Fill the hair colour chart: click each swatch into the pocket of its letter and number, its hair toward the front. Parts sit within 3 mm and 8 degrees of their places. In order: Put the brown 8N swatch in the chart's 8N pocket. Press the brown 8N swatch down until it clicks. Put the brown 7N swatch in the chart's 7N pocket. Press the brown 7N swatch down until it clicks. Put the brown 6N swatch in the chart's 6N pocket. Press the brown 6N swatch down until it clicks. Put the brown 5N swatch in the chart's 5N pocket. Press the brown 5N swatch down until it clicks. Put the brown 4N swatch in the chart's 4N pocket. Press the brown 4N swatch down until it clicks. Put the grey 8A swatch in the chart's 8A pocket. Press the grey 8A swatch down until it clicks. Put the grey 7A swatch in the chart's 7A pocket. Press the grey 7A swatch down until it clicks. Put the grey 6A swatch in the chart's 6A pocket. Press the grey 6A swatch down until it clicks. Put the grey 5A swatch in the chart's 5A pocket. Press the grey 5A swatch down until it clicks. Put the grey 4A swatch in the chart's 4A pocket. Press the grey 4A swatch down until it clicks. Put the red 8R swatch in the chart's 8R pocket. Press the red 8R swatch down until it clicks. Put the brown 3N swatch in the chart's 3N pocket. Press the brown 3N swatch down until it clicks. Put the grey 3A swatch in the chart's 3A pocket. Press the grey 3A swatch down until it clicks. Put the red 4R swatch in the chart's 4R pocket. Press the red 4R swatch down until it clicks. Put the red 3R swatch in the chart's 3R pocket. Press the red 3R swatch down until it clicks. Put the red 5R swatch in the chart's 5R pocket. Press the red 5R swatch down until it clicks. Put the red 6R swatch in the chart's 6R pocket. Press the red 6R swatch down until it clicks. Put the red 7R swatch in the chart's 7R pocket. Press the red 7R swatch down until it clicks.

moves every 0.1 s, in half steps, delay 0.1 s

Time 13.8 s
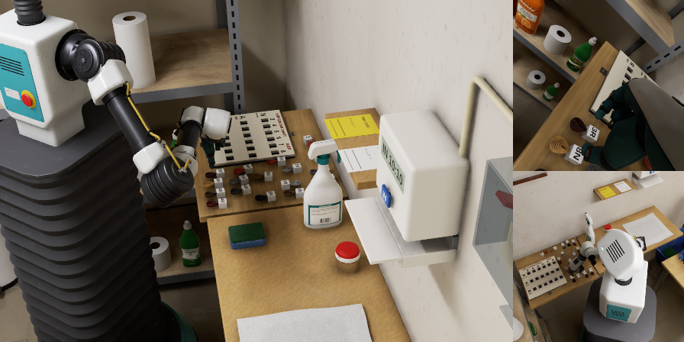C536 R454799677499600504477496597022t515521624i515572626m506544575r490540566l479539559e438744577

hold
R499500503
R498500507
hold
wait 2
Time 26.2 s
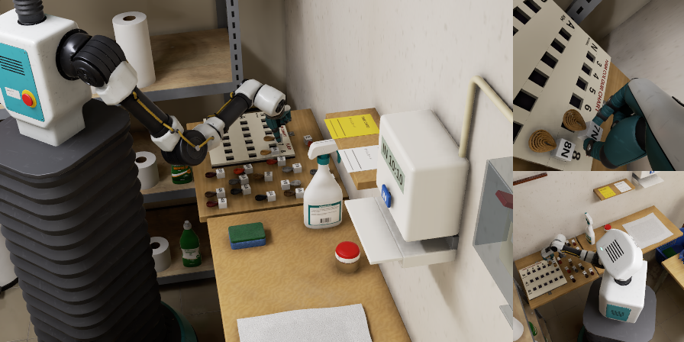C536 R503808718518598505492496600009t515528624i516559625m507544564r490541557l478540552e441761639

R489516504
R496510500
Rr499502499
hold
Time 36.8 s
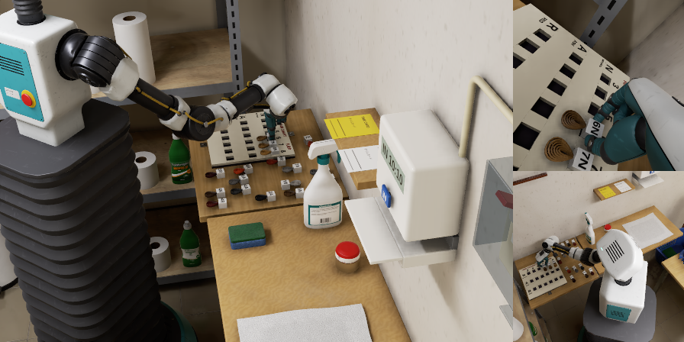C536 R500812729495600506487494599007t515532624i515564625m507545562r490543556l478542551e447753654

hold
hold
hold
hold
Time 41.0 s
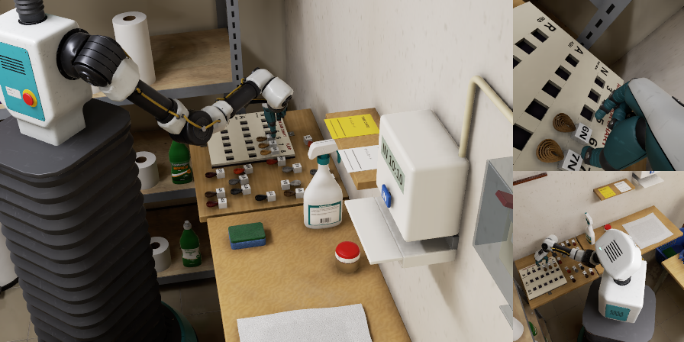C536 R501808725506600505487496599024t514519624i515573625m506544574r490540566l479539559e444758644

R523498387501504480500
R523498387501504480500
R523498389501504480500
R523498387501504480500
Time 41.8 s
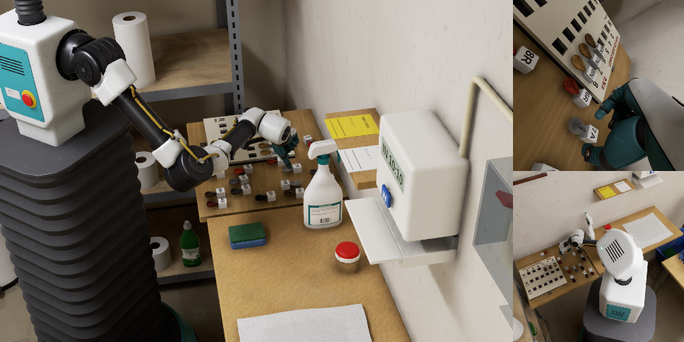C536 R513808679533594507491496600022t515521624i515573625m506544574r490540566l479539559e449746591

R521502405502502482500
R518504410500502483500
R515508431500502487500
R506514464499502492500
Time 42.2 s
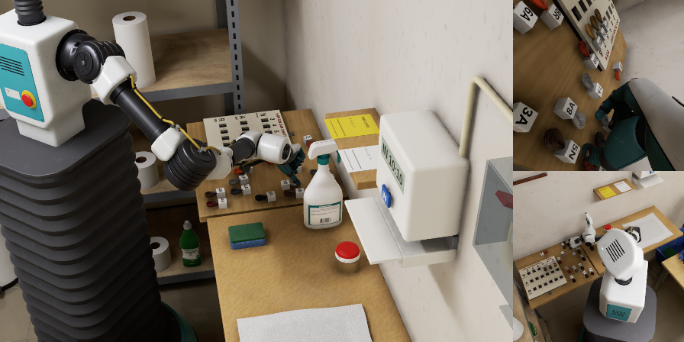C536 R517809659544589507492496600022t515521624i515573625m506544574r490540566l479539559e452731577

R502512489
R498506501
R499498503500500500500
hold
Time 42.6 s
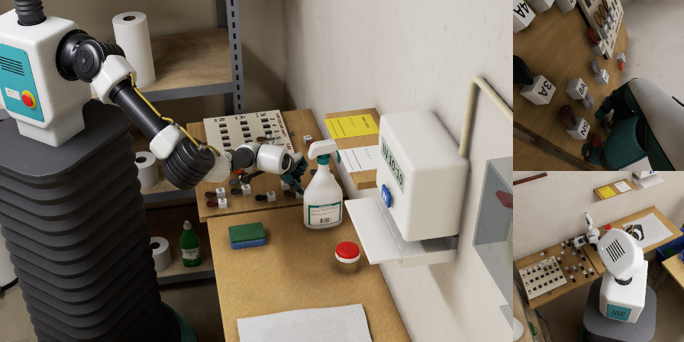C536 R518811657547588507493496600022t515521624i515573625m506544574r490540566l479539559e451732577

hold
R496512501t500505500i500495500
R497524503
R495524504t500505500i500495500
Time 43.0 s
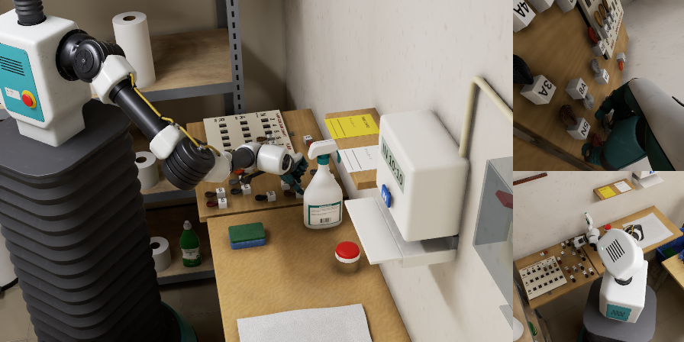C536 R519813656547588507493496600019t515523625i515570625m506544574r490540566l479539559e449735578

R497514503t500505500i500495500
Rt500505500i500495500
Rt500505500i500495500
Rt500504500i500495500
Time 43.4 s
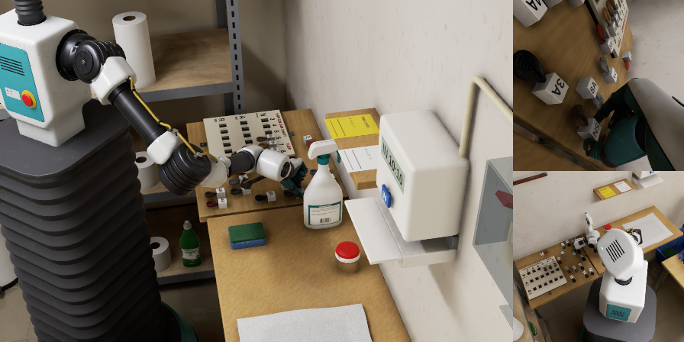C536 R518816657547588507493496600010t515529625i515565626m506544574r490540566l479539559e448737580

Rt500502499i500497499
R497484503t501507497i501492497m500500498r500501498l500500499
R496470506t501513496i502487496m500500497r500500497l501500497
R493454522t501515496i502487496r500500497
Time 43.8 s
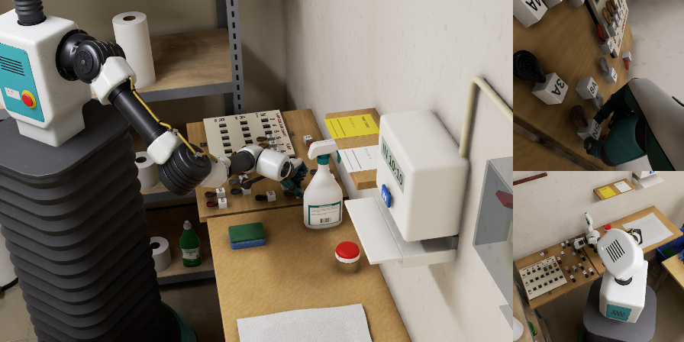C536 R518815657547588507493496600009t515530624i515562625m506544574r490540565l479539559e449735578

R488448543m500500497r500500497
R480458573500498500500i502487496m500500497r500500497l500500498
R475476594500496500500m500500497r500500497l500500498
R472490608t502514496m500500497r500500497l500500498
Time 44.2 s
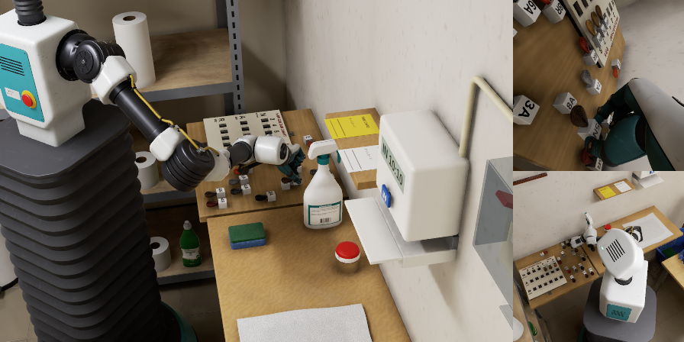C536 R516807667546588507492496600008t515531624i515562625m506544570r490540561l479539556e448741583

R471496613500496500500m500500497r500500497l500501498
R471498613500496500500
R472496610500496500500m500500497r500501498l500501498
R470496609500496500500
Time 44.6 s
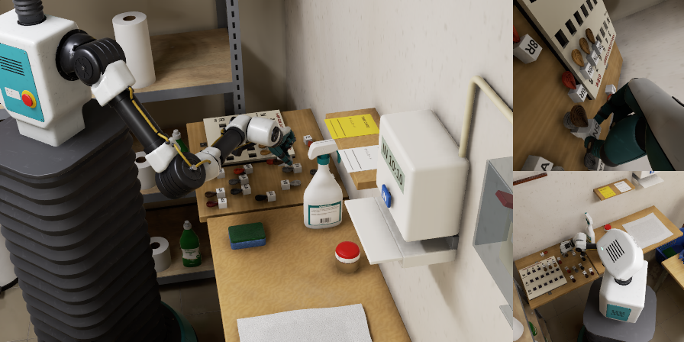C536 R510806689546588508490496599008t515531624i515562625m507544567r490540558l479540553e440759604

R470496609500496500500
R470498611500496500500m500501498r499501499l500501499
R472498608500496500500
R472496608
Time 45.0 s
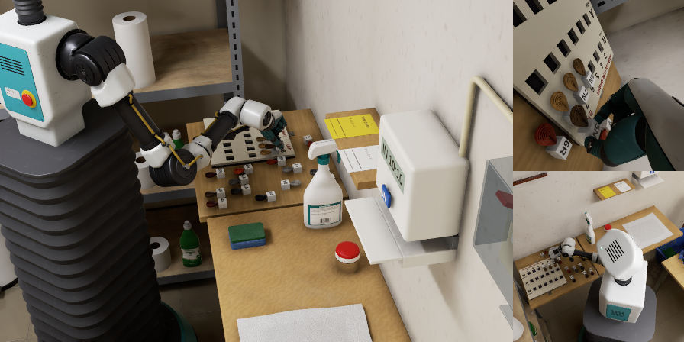C536 R505806711546588509487496599008t515531624i515562625m507545564r490541557l478541552e432766629

R472496608499496498500m500500499r500501499
R471502607
R474510597502496499500
R481518564
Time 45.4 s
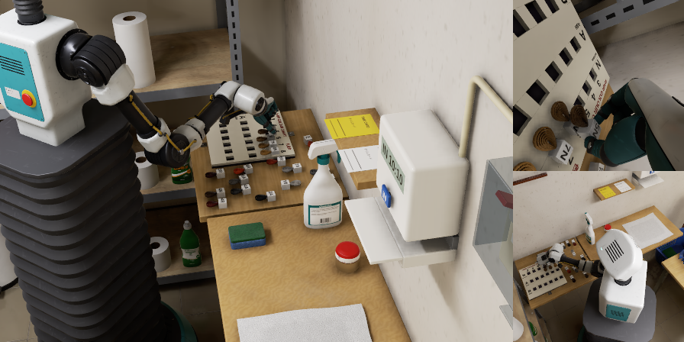C536 R499807733546588510484497599008t515531624i515562625m507545563r490542556l478542551e427765651

R493522526
R496516501
hold
hold
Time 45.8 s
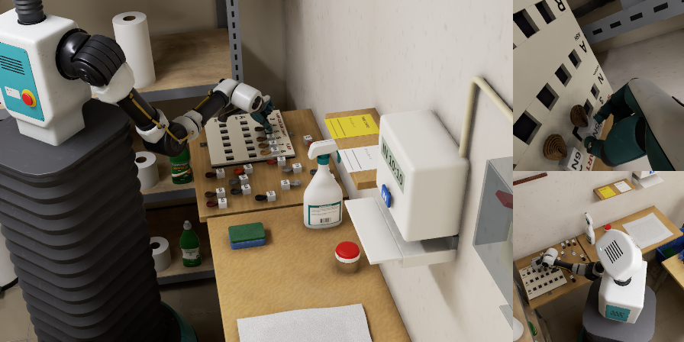C536 R498811739546588511483496599008t515531624i515562625m507545563r490542556l478542551e426764654

hold
hold
R498502501
R498508501
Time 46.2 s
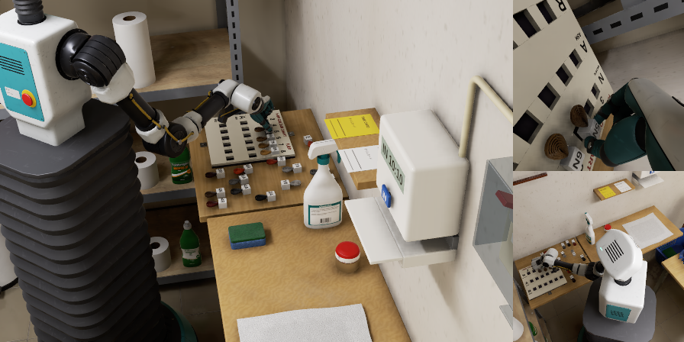C536 R498811739546588511483496599008t515531624i515562625m507545563r490542556l478542551e426764654

R498512501
R498512501
hold
hold
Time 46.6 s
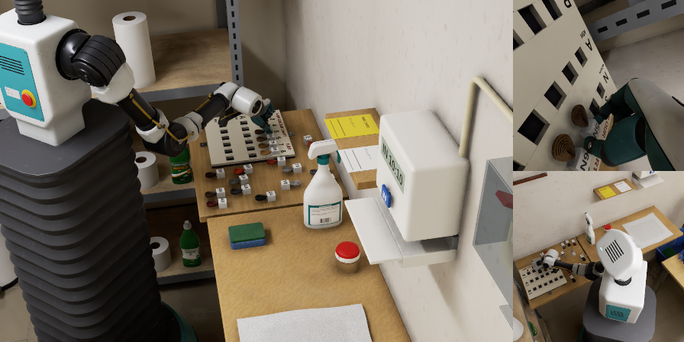C536 R498814739546588511483496599008t515531624i515562625m507545563r490542556l478542551e427764655

hold
R498498501
hold
Rt500507498i501493498
R497498499t500501500i500499500
Rt500498500i500502500
R499498498t500496500i500504500
R499498498t500495500i500506500m500500502r500499502l500499501
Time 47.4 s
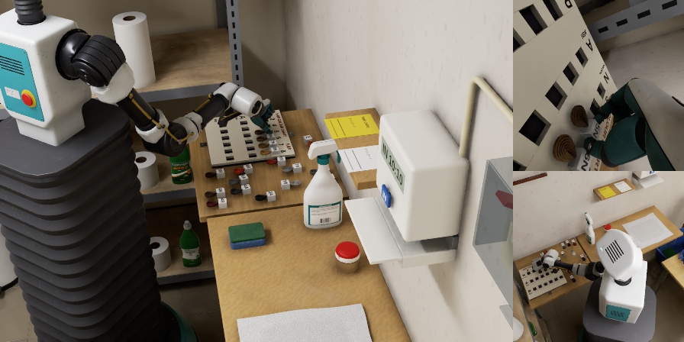C536 R498814739546588512483496599012t515528624i515565625m507545563r490542556l478542551e426764654

Rt501494500m500497504r500497503l500498504
R499484498501500502500m500498507r500499506l500499503
R499462498500500506500t500493501m500499507r500499504l501499506
R499456509499500513500t500494501m500500506r500500503
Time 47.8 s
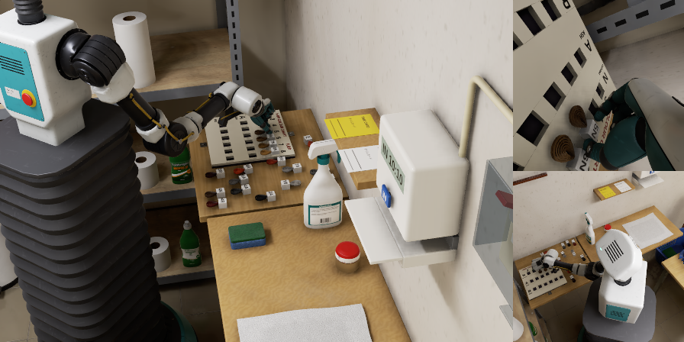C536 R498812739544589512484495599017t515525624i515570626m507543569r490540561l478540555e427763654

R497472531495500521500t500497500m500501504r500500502l501499504
R496494540495500527500t500501500m500500502r500500502
R495506527496500529500t500503500m499501502r500500502
R498520505496500523500r500500502
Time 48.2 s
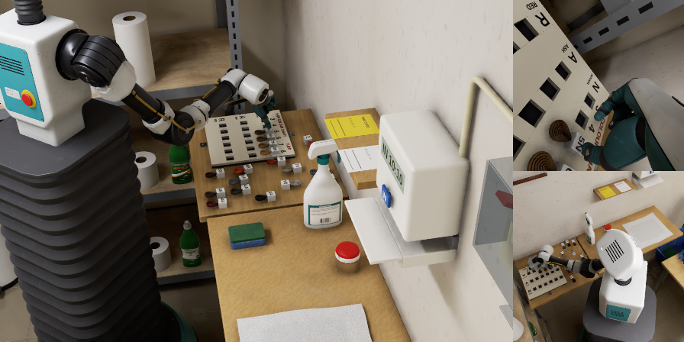C536 R497810745528596509484496599019t515523624i515570626m507543573r490540564l479539559e433757662

R497534492r500500502
R493540488
R494540489
hold
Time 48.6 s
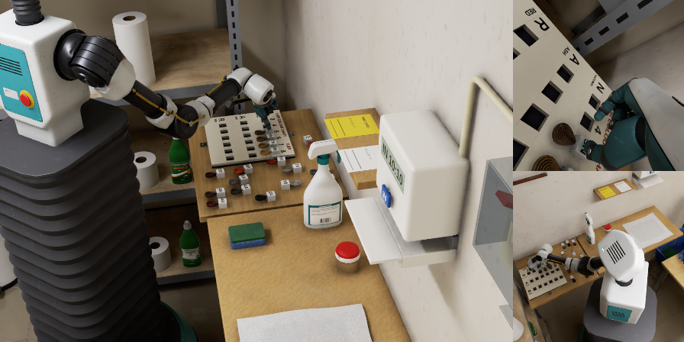C536 R496811744525597508485496599015t512527623i515570626m506544574r490540566l479539559e435755663

Rt504497501
R499536496
R499532496t505493502i500503500
R498510501t505493502
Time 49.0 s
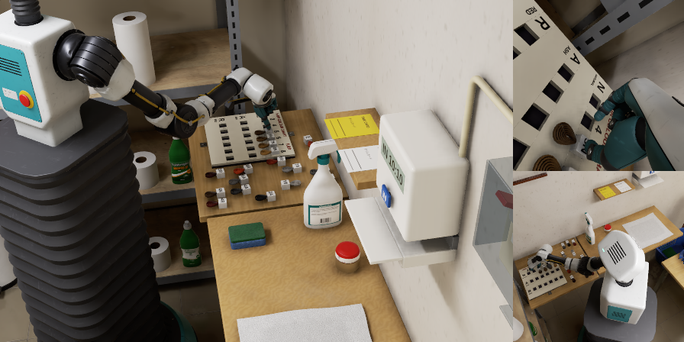C536 R497811744525597507485497599016t513526623i515571626m506544574r490540566l479539559e435755664

R499488503t505492502
R496480495t505491502
R489478481
R476484458503498501500t498501500
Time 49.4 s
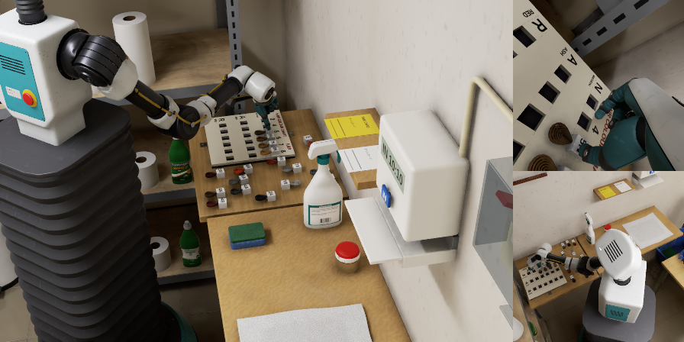C536 R497809743523597507485497599026t518517625i515573626m506544574r490540566l479539559e435757661

R468488437t497503499
R463494422501498502500
R461498418
R461498412499498503500
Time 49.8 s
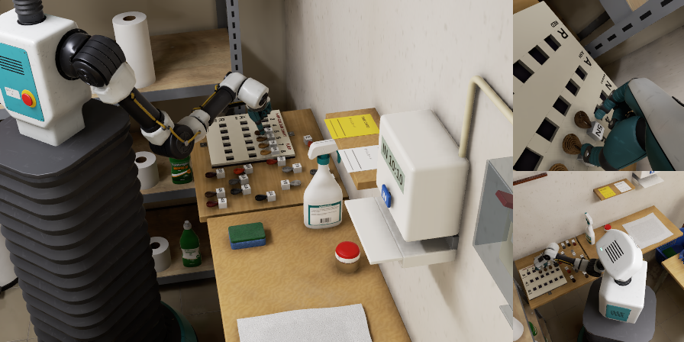C536 R490808729522597508483496599023t515520624i515573626m506544574r490540566l479539559e431765645

R457498407499498503500t500501500
R455498401499498503500
R453498402500498504500
R455498399500496504500
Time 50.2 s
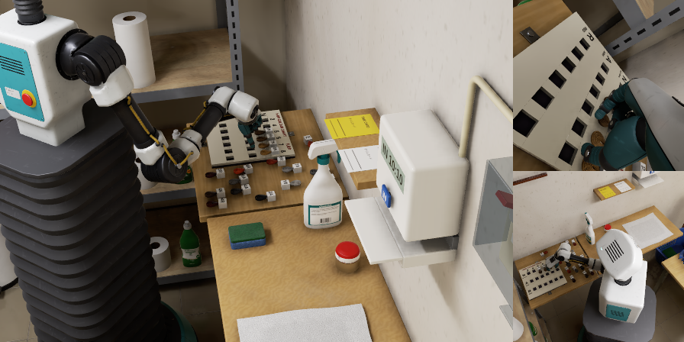C536 R482808709521598508482496598022t515521624i515573626m506544574r490540566l479539559e428768622

R455498399
R455500399499498503500
R455498401499498503500
R456498403499498503500
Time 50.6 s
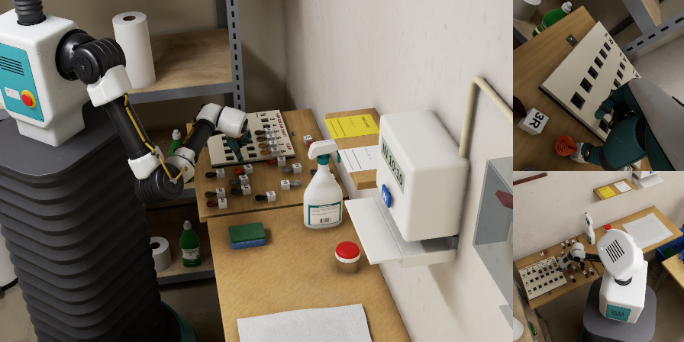C536 R473808689519598508481496598022t515521624i515573626m506544574r490540566l479539559e429761595

R457498407499498503500
R459500413499498503500
R464500419499498503500
R466504425499498503500
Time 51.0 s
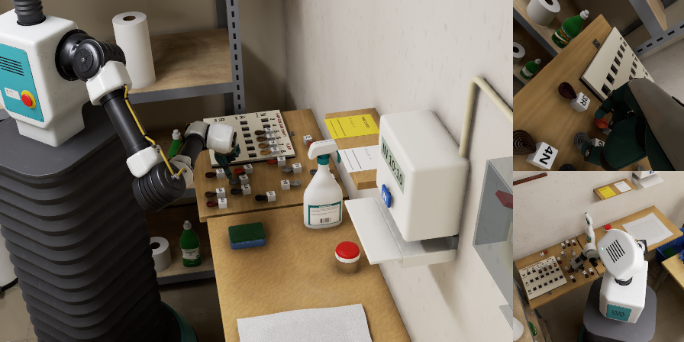C536 R465808670517598508479496598022t515521624i515573626m506544574r490540566l479539559e435741572

R468510435499498503500
R479514461
R491512486
R498508501
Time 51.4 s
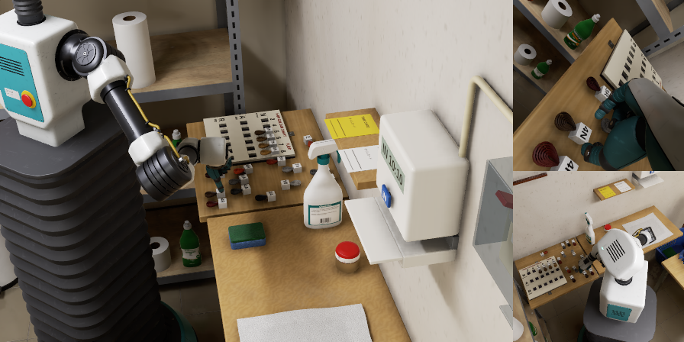C536 R460810661516598508479496598022t515521624i515573626m506544574r490540566l479539559e438730565

hold
R501500504500498500500
R501498502
hold
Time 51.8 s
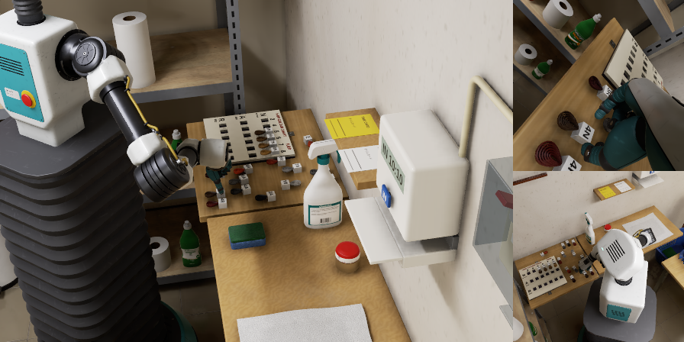C536 R460811661516598508478495597022t515521624i515573626m506544574r490540566l479539559e438731565

hold
R500512504t500505500i500495500
R500526504498502501500
R500526504i500494500
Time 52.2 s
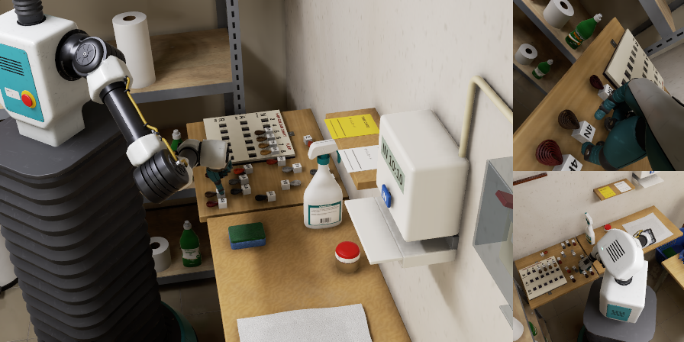C536 R461814661516598508478496598017t516525624i516570626m506544574r490540566l479539559e434735566

R499516503t500504500i500494500
Rt500504500i500494500
Rt500504500i500494500
R500498504t499504500i500494500
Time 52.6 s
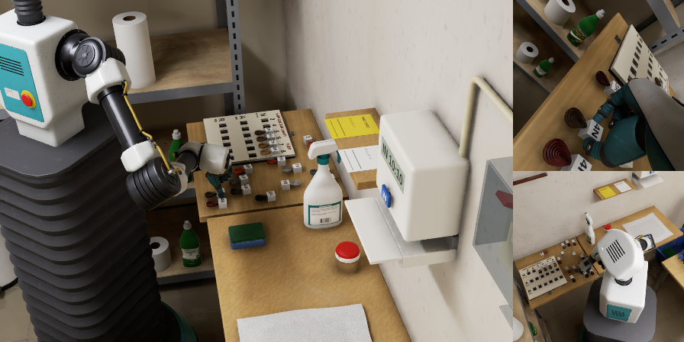C536 R461816661516598507479496598010t516529625i516564626m506544574r490540566l479539559e432738567

R500496504t500502499i500496499
R499486503t500508498i501492497m500500498r500501499l500500499
R501470504t501513496i502487495m500500497r500500497l500500497
R508454523t501515495i502487495l501500497
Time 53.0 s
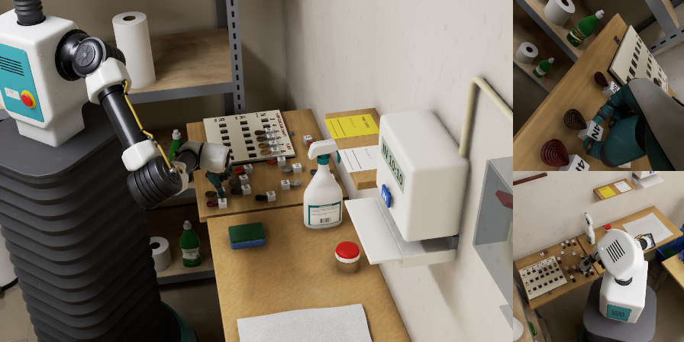C536 R461814661516598507479496598009t515529624i516561625m506544573r490540565l479539558e435735566

R517448545t502516496i502487496m500500497r500500497
R525460568500502500500m500500497r500500497l501501497
R530480576m500500497
R532492586500502500500t501514496i502486495m500500497r500500497
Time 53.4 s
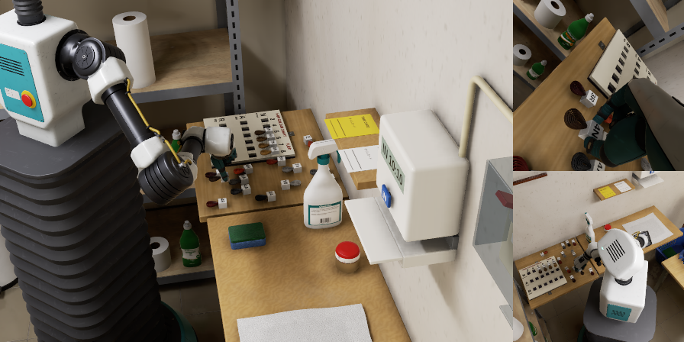C536 R465806672516598507480496598008t515530624i516562626m506544569r490540561l479540555e437742573

R536496593m500500497r500500497l500500498
R538498599500502500500
R541498606m500500497r500501498l500501498
R542498608500502500500
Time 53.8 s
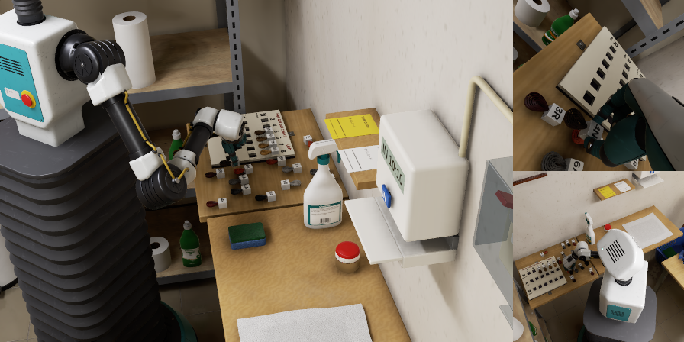C536 R473806692516599507481496598008t515530624i515561625m506544566r490540558l479540553e430762599

R543496610501502497500m500500497l500501499
R544496609501504497500m500501498r499501499
R542496608
R541496606
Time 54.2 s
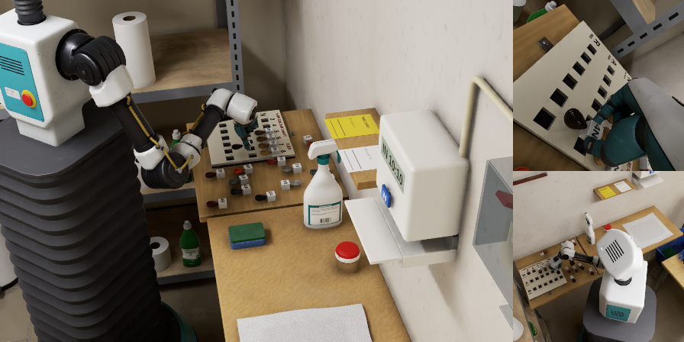C536 R482806714516598507482496598009t515530624i515561625m506545563r490541557l479541552e430767628

R540496604500502500500r500501499l500501499
R538494597
R536494591501502497500
R532496582501502497500
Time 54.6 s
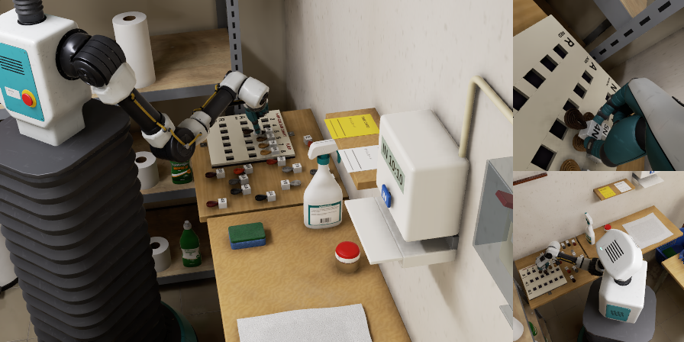C536 R490806734516599507483496598009t515530624i515561625m506545563r490542556l478542551e433762652

R529498574
R525504563
R519512551502502499500
R510518528
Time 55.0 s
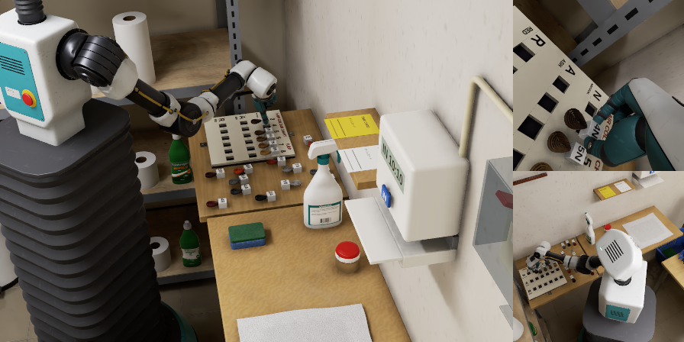C536 R496808748516598507484496599009t515530624i515561625m506545563r490542556l478542551e438752667

R504518511499502498500
R498512501
hold
hold
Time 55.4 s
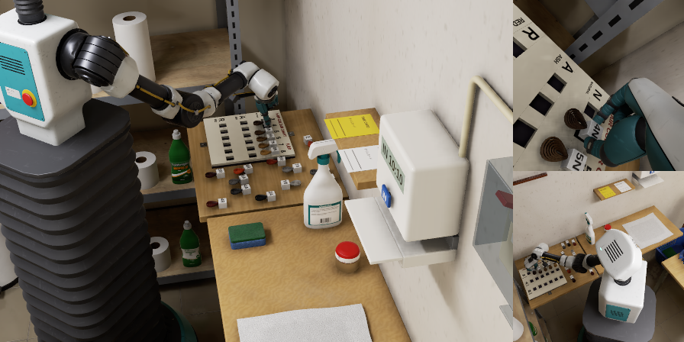C536 R497811749516598506485496599009t515530624i515561625m506545563r490542556l478542551e438750669

hold
hold
R496502500500502500500
R494508502499504498500
R494512500
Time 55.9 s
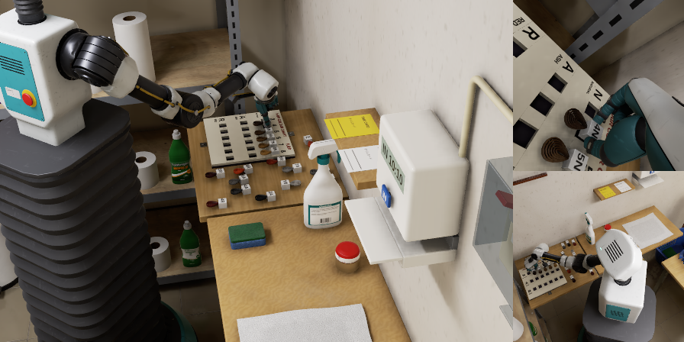C536 R496812749517598506486496599009t515530624i515561625m506545563r490542556l478542551e438750669

R496512500
hold
R498506501
hold
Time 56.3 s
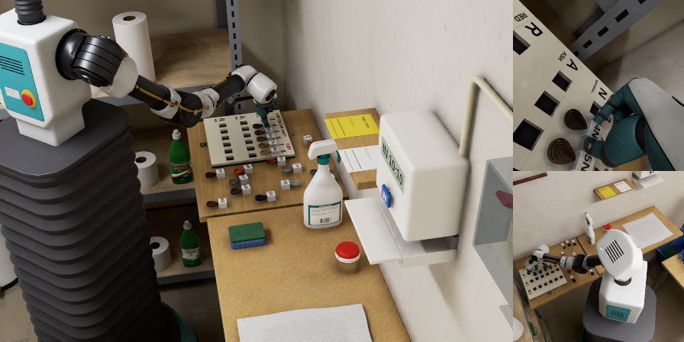C536 R496814749517598506486497599009t515529624i516561625m506545563r490542556l478542551e438750670

R497498499
hold
hold
R499498496t501508498i501494498
R498498494t500501500i500500501
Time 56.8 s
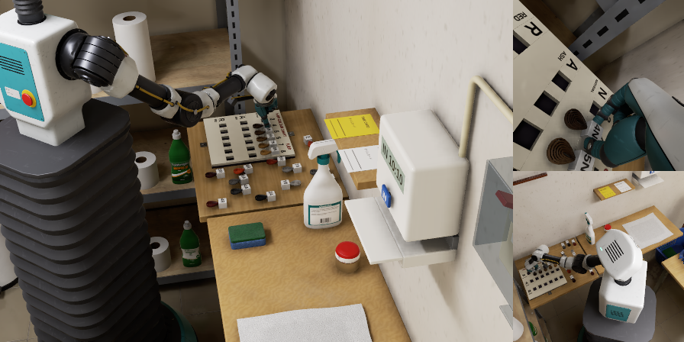C536 R496814749517598506486497599009t515529624i516561625m506545563r490542556l478542551e438750670

Rt500498500i500502500
Rt500495500i500503500
Rt500494500i500505499m500500502r500499502l500499501
R497494499498500501500t500494500i499506499m500498506r500497503l501497503
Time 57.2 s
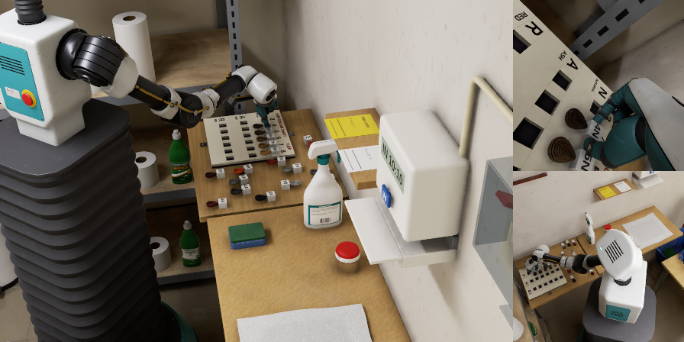C536 R496814749517598506486497599013t515528624i515565625m506545563r490542556l478542551e437750669

R499474498t500493500i499504500m500499504r500499506l500499504
R500456494495500504500m500499507l500499503
R503462480493500509500t500494501m500500505r500499504l500501504
R505484466490500514500t500500501m500500505r500500502l501499504
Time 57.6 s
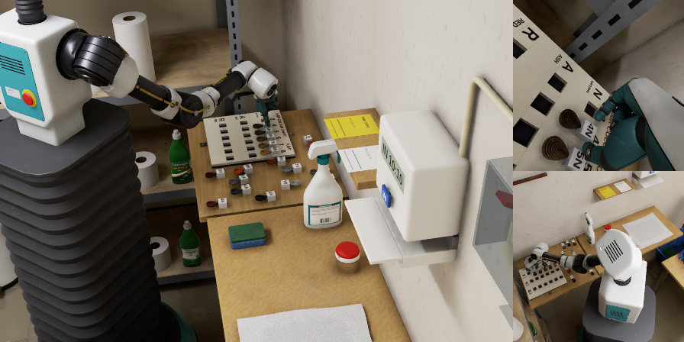C536 R497809747514599502486500599021t515521624i515570625m506543571r490540562l478540555e438750669

R507504472488500515500t500503500r500500502l501499504
R504514488490500512500m500500502r500500502
R499528496493498509500r500500502
R493538494t500501500
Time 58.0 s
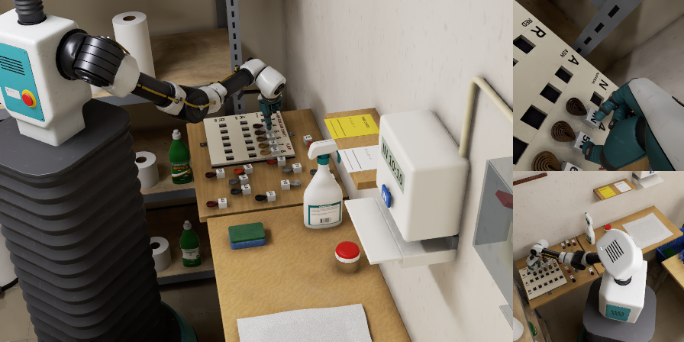C536 R498811744506600497486504599017t515524624i515568625m506543574r490540565l479539559e443745671

R493540488i500502501
R492540484i500504502
Ri500505502
Ri500505502
